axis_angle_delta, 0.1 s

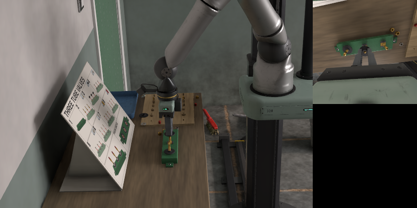R 276 -377 71, 0 0 -100, -100 7 0, 15. Base. Camera 1824 -294 893, -90 -7 -42, -5 100 -6

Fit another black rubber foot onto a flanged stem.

position: 0.0 0.0 0.0; gripper: 1.0
base: 0.0 0.0 0.0
